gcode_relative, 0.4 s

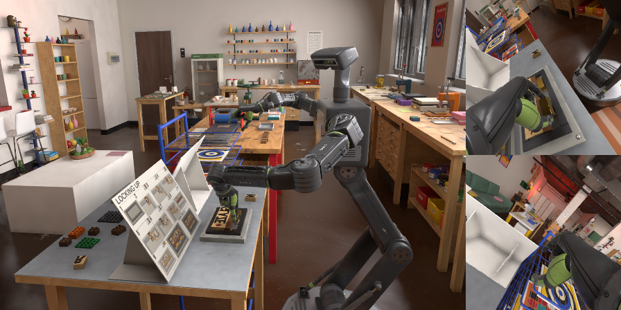R 472 -227 318, 50 7 -86, 86 5 50, 37, tips 15 11 124, 15 82 126, 6 44 74, -10 40 66, -22 40 59. L 445 286 74, -14 1 -99, 5 100 0, 24, tips 15 -20 124, 15 -73 125, 7 -45 63, -10 -42 56, -22 -42 51. Base. Camera 333 1561 657, 9 -96 -26, -100 -8 -2

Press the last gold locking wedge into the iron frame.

T1 G91 G1 X-0.2 Y0.3 Z0.2 A0.0 B0.0 C0.0 S36.8
T2 G91 G1 X-0.1 Y-5.7 Z-0.6 A0.2 B0.5 C-1.2 S8.6
